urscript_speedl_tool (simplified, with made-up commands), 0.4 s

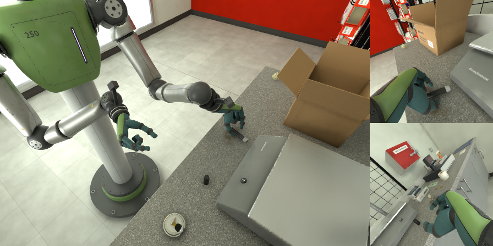R -119 493 377, 92 22 -31, -32 0 -95, 21, tips 15 22 124, 15 72 125, 6 43 75, -10 40 66, -21 39 60. L 184 568 486, 28 91 -32, -77 1 -64, 22, tips 15 -22 124, 15 -73 126, 6 -43 75, -10 -40 67, -22 -39 60. Camera 597, -1 74 68, 100 2 0

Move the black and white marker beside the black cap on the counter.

right: speedl(in_tool([0.000, 0.000, 0.000, 0.00, 0.00, 0.00]), a=5)
right: rq_move(200)
right: set_thumb([0.000, 0.000, 0.000])
right: set_index([0.000, 0.000, 0.000])
right: set_middle([0.000, 0.000, 0.000])
right: set_ring([0.000, 0.000, 0.000])
right: set_little([0.000, 0.000, 0.000])
left: speedl(in_tool([-0.013, -0.003, 0.026, -0.01, 0.00, 0.02]), a=5)
left: rq_move(199)
left: set_thumb([0.000, 0.000, 0.000])
left: set_index([0.000, 0.000, 0.000])
left: set_middle([0.000, 0.000, 0.000])
left: set_ring([0.000, 0.000, 0.000])
left: set_little([0.000, 0.000, 0.000])
